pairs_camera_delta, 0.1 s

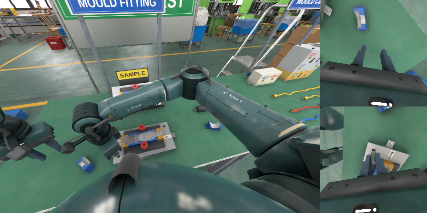R -176 173 412, 0 70 72, -70 -52 50, 13. L -385 161 375, 1 69 72, -79 45 -43, 39. Base. Head -14 46. Camera 497, 0 -70 -72

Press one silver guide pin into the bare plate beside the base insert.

R: position x=-1 y=+5 z=+6 grip=-13 | L: position x=+0 y=+0 z=+0 | base forward=+0 left=+0 turn_left=+0.0
